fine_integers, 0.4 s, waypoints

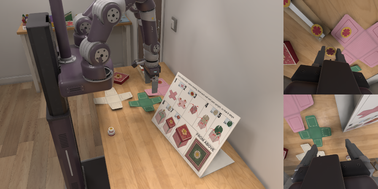R 343 -99 175, -1 0 -100, 0 -100 0, 94. L 437 196 59, 1 0 -100, 53 -85 0, 37. Base. Camera -44 -1127 835, 26 80 -55, 95 -31 -1
34276,-9855,17539,-31396,13,88,9400,43732,19593,5853,30181,8695,85,3713,0,0,0

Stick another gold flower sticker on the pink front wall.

34240,-9834,17545,-31450,0,87,9400,42516,9860,5968,31298,1656,-20,3513,-10,4,1
